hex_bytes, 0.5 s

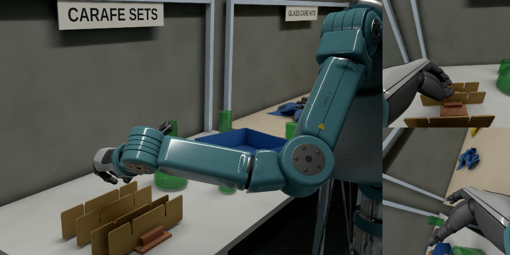R 424 337 1647, -99 -7 11, 8 36 93, 96, tips 15 -12 123, 21 106 124, 4 106 125. L -153 361 914, 11 74 66, 93 15 -32, 8, tips 16 -35 123, 21 -57 124, 4 -60 125. Base. Camera 506, 0 26 97, 100 -1 0

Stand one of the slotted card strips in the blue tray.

8008008008008008000008008008008008008008008008007AE6F1A175F64CF9E8DD57FA81280C8007DD8128007F580C800800800
